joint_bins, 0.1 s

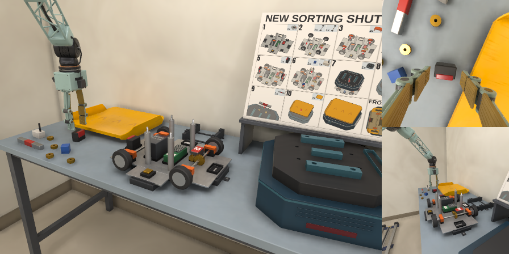R joints -32 59 72 0 48 109, 849 508 90, 0 0 -100, 98 21 0, 72. Torso joints 168. Base. Camera 52 -495 510, 84 42 -34, 46 -89 3

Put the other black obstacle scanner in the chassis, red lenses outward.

128 130 129 128 126 128 104 128 128 128 128
